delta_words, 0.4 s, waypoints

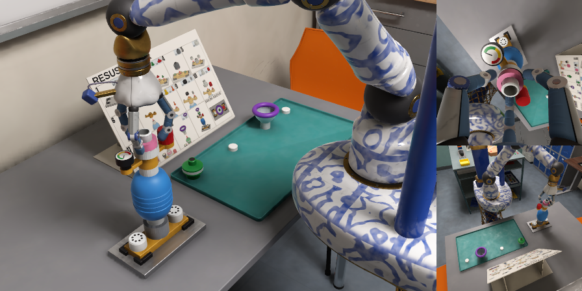R -167 548 865, 0 100 0, 13 0 99, 53, tips 0 -34 146, 30 18 147, -30 18 147. Base. Camera 833, -2 55 83, 100 3 0

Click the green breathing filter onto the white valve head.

R up 4 open 7t500495501i503502500m497501500 B500500500
